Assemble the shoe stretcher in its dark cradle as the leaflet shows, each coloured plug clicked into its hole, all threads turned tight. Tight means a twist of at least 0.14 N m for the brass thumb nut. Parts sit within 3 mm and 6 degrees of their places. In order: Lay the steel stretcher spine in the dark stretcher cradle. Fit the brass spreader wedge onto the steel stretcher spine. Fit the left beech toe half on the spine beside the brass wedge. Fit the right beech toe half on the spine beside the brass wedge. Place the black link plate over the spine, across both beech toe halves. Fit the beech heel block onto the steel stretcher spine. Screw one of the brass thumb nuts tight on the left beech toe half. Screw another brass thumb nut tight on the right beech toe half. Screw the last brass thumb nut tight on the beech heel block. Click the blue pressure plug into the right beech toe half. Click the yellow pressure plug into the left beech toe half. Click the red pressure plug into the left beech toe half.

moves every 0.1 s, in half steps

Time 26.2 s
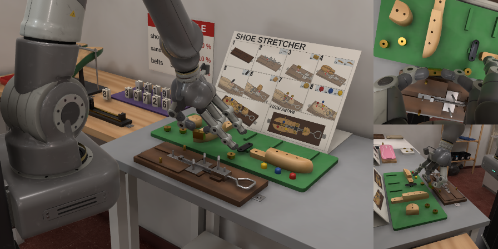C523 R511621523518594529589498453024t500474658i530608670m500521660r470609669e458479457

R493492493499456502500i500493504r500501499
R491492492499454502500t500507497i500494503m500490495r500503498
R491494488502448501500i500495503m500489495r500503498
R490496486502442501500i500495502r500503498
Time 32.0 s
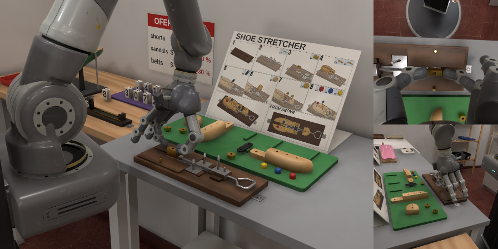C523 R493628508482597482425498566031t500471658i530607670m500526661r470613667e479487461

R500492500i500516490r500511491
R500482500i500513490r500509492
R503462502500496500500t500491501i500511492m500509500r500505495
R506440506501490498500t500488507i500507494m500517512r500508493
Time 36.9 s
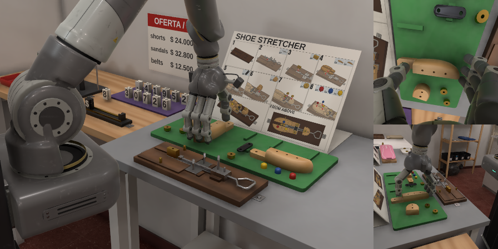C523 R521626543510599503441509420119t500428676i530570678m500570678r470571678e493497465

R500520500t500502500i500499500m500499500
R501510498t500506500i500491500m500491500
R500504500i500490500m500490500
Rt500504500i500495500m500495500
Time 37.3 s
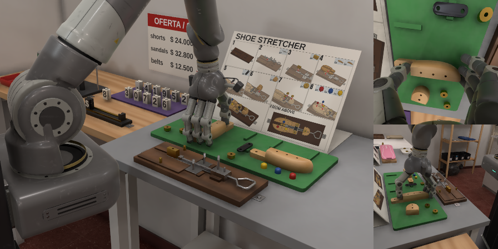C523 R521628543510599503441508420108t500432676i530562678m500563678r470571678e494498466

R500502500t500499500i500496500
Rt500502501i500499500m500498500r500496501
Rt500508501i500496500m500494500r500493501
Rt500514501i500495500m500492500r500492501
Rr500492501
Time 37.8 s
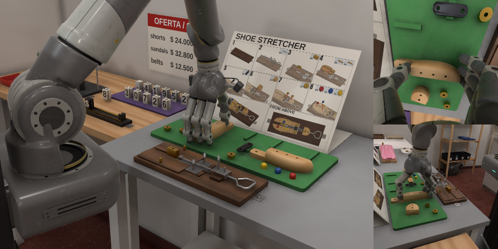C523 R521628543510599503441508420105t500434676i530559678m500562678r470570678e495498466

Rt500514500i500494500m500490500r500488501
R500496500i500495500r500487501
R501484498m500489500
R498462496500502500500t500513500i500497500
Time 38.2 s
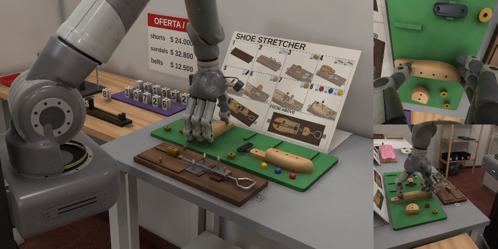C523 R522627543510599503441508420104t500435676i530553678m500562678r470570678e494497466

R494440494500506500500
R480438478500528500500
R459452453500556500500
R442472434500574500500
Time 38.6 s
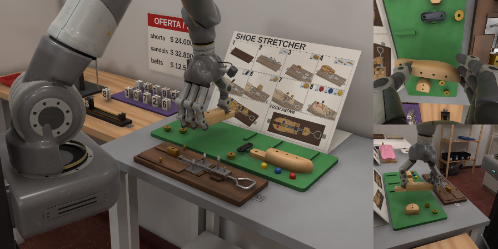C523 R517615538510599501424509435104t500435676i530552678m500562678r470570678e484489460

R438488429499580502500
R440498430499582502500t500512500i500501500m500490500
R439500431499582502500t500511500r500489500
R438500429499582502500m500491500
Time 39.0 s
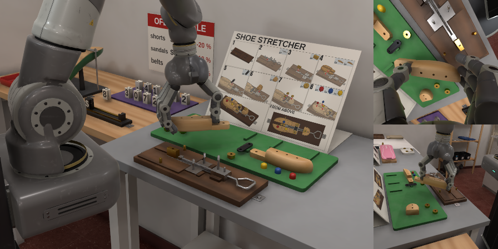C523 R504614522509600496401509492104t500434676i530552678m500562678r470570678e469481454

R438502429499582502500t500510501i500501500r500490501
R444508435499576502500i500501500m500492501
R452514444499564502500t500510501i500502500
R464516459499548502500t500509501m500493501r500491501
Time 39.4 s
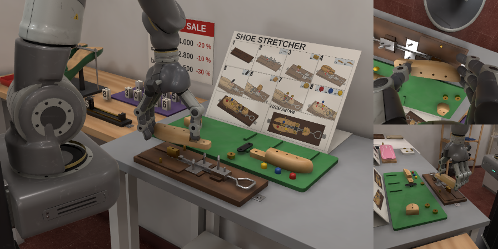C523 R491615507505600492412508547104t500434676i530553678m500561678r470569678e458477449

R478514475499530502500t500510500
R489510488499514502500t500511500i500499500m500492500r500490501
Rt500513500m500491500
R500500500499500502500r500489501
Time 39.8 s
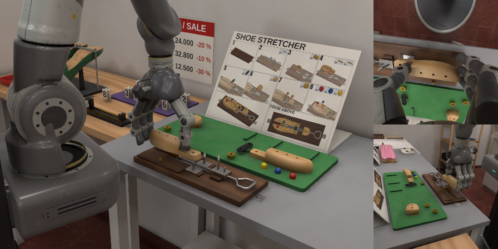C523 R488618504503600491420508560104t500434676i530553678m500561678r470569678e456477449

hold
Rt500512501
hold
R498502499500498500500
